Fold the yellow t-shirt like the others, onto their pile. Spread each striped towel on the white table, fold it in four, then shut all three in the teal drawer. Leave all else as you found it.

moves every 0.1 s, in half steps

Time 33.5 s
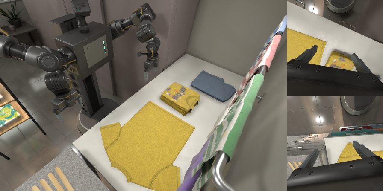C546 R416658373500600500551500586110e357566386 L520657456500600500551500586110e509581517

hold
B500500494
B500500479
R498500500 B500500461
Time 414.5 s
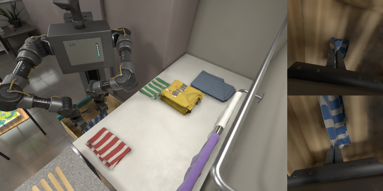C546 R407733398510599512576500435004e354628369 L433733428500600500576500435005e483634412

R465548529 L465548529e474570514
R472540524 L472540524e480562515
R481528519 L481528517e482540511
R488516510 L488514510e487520506
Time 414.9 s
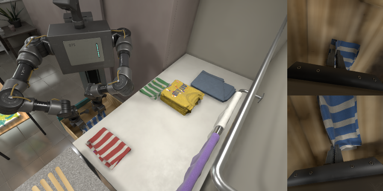C546 R401741403510599512576500435004e351635370 L427741433500600500576500435005e478645414

hold
hold
L502500500
hold
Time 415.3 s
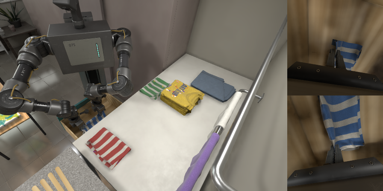C546 R401742404510599512576500435004e350636370 L426742434500600500576500435005e478646415

R495500503502500502500 L497500506502500500500
R488500510503500505500 L488500512506500503500
R481500517507500507500 L479500517507500507500
R477500519507500507500 L479500519507498507500
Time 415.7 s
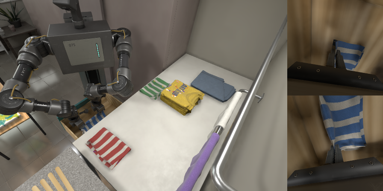C546 R399742405508599514576503435004e350636370 L424742435498600502576503435005e478647415

R482500515505500507500 L483500516505500507500
hold
R497500504 L497500504
hold
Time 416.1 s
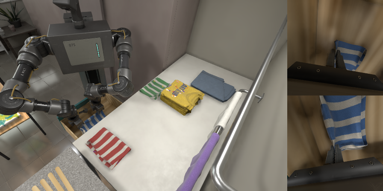C546 R396742407505599516576507435004e350636370 L422742437494600504576507435005e478648416

hold
hold
R498500502502500502510 L495500503502500500509
R495500505504500503528 L493500505504500503527
R491500509507500507500 L491502509507500507500
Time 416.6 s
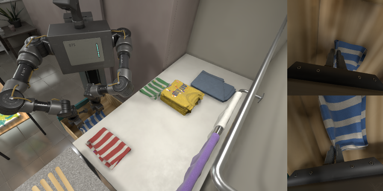C546 R396742408504598518575509435013e351636370 L421742438493600506575509435016e478648416

R488502510509500509539 L490502511509498509537
R488502510509500509500 L488502510508500511500
R493500509507500509500e504510503 L491500507507500509500
R493498507505500507500e497514504 L493498505505500507500
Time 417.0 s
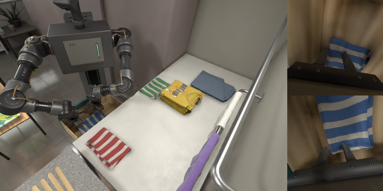C546 R394742410498597523575517436046e352637371 L419742440487599511575517436046e482650417

R495496505505500505500e495512503 L493496505503500505500
R496490501e496498499 L497490504
R498480502e496490497 L500480502
R500472500498500500500 L500472500
